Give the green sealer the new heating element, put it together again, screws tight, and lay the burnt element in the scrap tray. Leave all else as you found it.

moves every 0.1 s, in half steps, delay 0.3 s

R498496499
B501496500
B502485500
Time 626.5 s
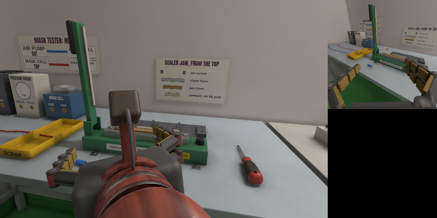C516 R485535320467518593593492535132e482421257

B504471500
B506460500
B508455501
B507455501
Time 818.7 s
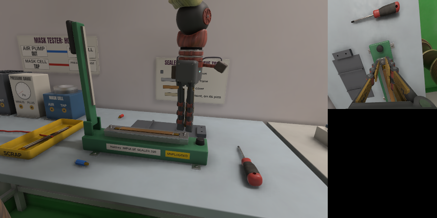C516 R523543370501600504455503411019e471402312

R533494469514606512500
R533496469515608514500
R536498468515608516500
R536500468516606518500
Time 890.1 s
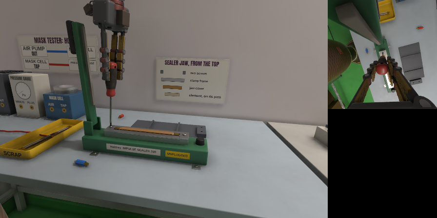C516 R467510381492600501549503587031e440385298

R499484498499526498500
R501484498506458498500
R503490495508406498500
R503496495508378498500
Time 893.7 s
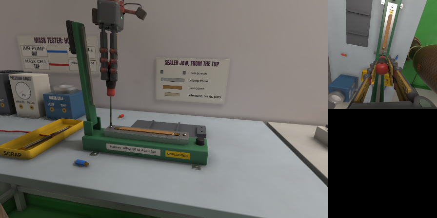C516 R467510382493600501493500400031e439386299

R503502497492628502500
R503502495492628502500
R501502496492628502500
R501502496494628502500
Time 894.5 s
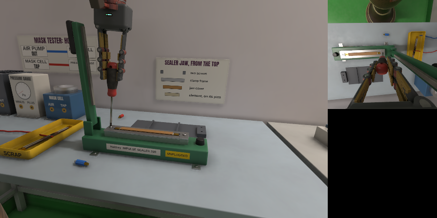C516 R468510382492600500404493528031e440385299

R497502497492628500500
R497502497494628500500
R497502497494628500500
R497502497494628500500
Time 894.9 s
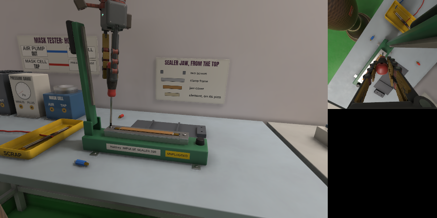C516 R468510381492600500463497593031e440385299

R498502499492628500500
R498502499492628500500
R498500499494620500500
R498492499496580499500
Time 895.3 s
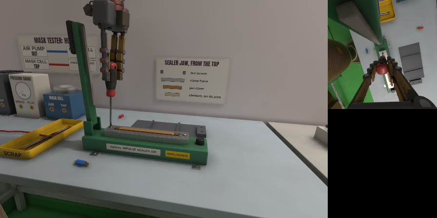C516 R467510381493600501549503587031e440385298

R499486498499526498500
R501484498504458499500
R503490495508404498500
R503496495510378497500
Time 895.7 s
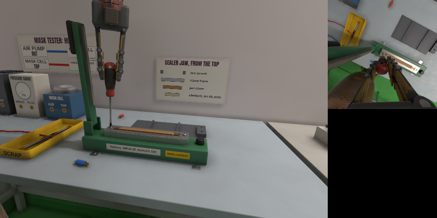C516 R466510381493600501596507528031e439384298

R503498497510374497500
R503498497508374498500
R504496499508374498500
R502498499510374497500
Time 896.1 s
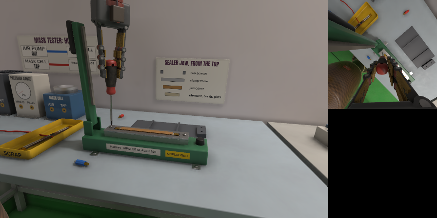C516 R467509381493600502569503573031e439384297

R502498499510374497500
R500498500510374497500
R501496502510374497500
R501496502510374497500
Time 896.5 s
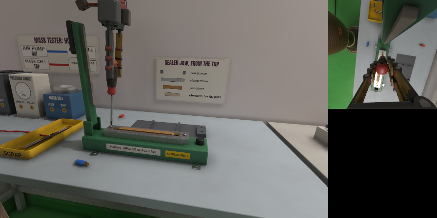C516 R468509381493600501487498599031e439384297

R501496502510372497500
R498496501510372497500
R496496501509374495500
R496496499509374495500
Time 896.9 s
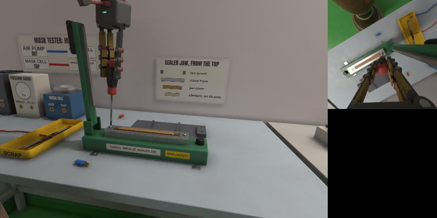C516 R468509382493600501415493552031e440385298

R496496499510374497500
R496498499510372497500
R496498499510372497500
R495496497510374497500
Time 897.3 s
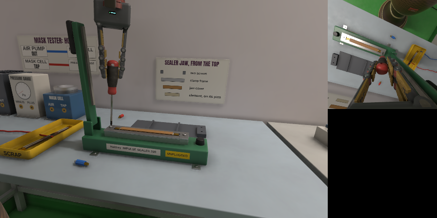C516 R468509382493600501406494465031e439385298

R497496497510374497500
R496496495510374497500
R496498495508382498500
R497504497506422498500
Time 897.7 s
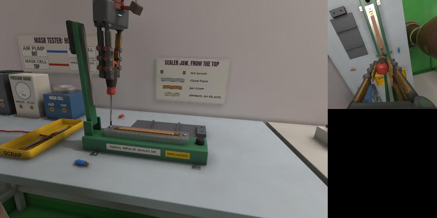C516 R467509383493600501469499405031e439385298

R499510498502476499500
R499508498498544501500
R502502499494596502500
R502502499492622502500
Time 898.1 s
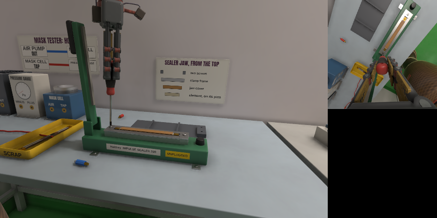C516 R466510382493600501544504410031e439385298

R504502501492628502500
R504502499492628502500
R504502499492628502500
R503502497492630502500
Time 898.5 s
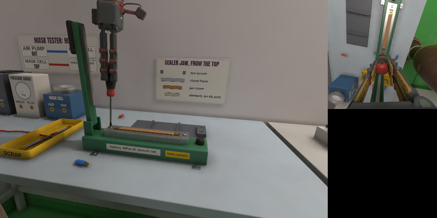C516 R467510382493600501493501400031e439386299

R503502497492630502500
R503502495492630502500
R501502496492628502500
R501502496494628502500
